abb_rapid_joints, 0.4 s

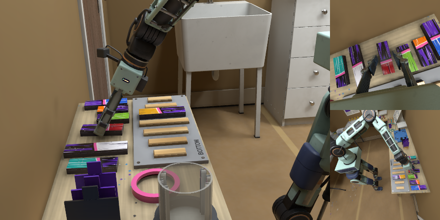R joints -24 72 -54 99 -68 -41 -80, 648 -157 30, 48 -10 -87, -20 -98 0, 54. Torso joints 430. Base. Camera 631 745 457, -15 -90 -41, -98 18 -4
MoveAbsJ [-23.6,72.1,-54.0,99.4,-68.0,-40.6,-79.6], vmax, fine, tool0;
g_MoveTo 54.4;
Set_torso [430.3];
Set_base [0.0,0.0,0.0];

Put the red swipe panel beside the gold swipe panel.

MoveAbsJ [-23.8,72.3,-54.3,99.4,-67.9,-40.8,-79.5], vmax, fine, tool0;
g_MoveTo 14.4;
Set_base [-0.1,-0.2,0.0];
